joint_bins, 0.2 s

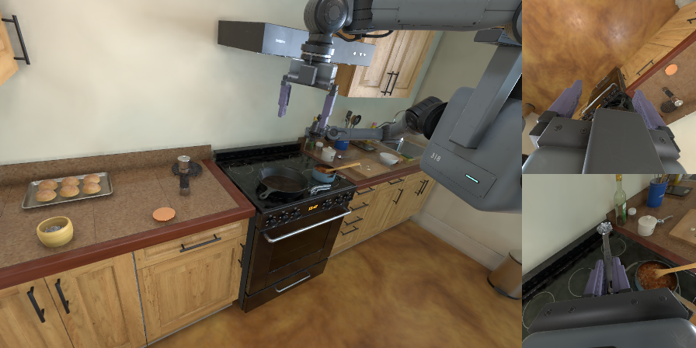R joints -40 53 32 101 18 -87 -101, 250 -800 1213, -15 -86 -49, -98 17 0, 16. L joints 145 -13 -146 64 -44 76 -129, 558 1 1526, 0 -1 -100, 86 -51 1, 94. Torso joints 676. Base. Camera 724 567 1669, -14 -87 -47, -99 8 13

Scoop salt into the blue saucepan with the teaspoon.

128 128 128 128 128 128 128 0 128 128 128 128 128 128 128 255 128 123 144 117
